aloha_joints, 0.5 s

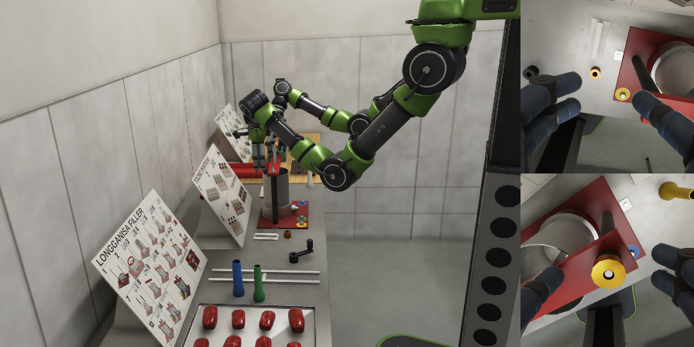R joints 2 39 76 42 -106 110, 681 -169 1044, 0 0 -100, -10 -99 0, 69, tips 0 -44 145, 12 43 147, -12 43 147. L joints -9 32 94 33 -101 138, 631 77 1075, -3 0 -100, 42 -91 -1, 40, tips 0 29 146, 12 -28 147, -12 -28 147. Torso joints 687. Base. Camera -4 1304 1567, 43 -83 -36, -90 -44 -5
[-0.152, 0.555, 1.647, 0.576, -1.754, 2.403, 0.32, 0.000, 0.029, 0.146, 0.012, -0.028, 0.147, -0.012, -0.028, 0.147, 0.030, 0.674, 1.334, 0.730, -1.856, 1.913, 0.55, 0.000, -0.044, 0.145, 0.012, 0.043, 0.147, -0.012, 0.043, 0.147, 0.687, 0.000, 0.000, 0.000]

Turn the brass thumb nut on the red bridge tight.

[-0.152, 0.555, 1.646, 0.576, -1.754, 2.403, 0.32, 0.000, 0.028, 0.146, 0.012, -0.028, 0.147, -0.012, -0.029, 0.147, 0.045, 0.676, 1.326, 0.735, -1.871, 1.887, 0.55, 0.000, -0.044, 0.145, 0.012, 0.043, 0.147, -0.012, 0.043, 0.147, 0.687, 0.000, 0.000, 0.000]
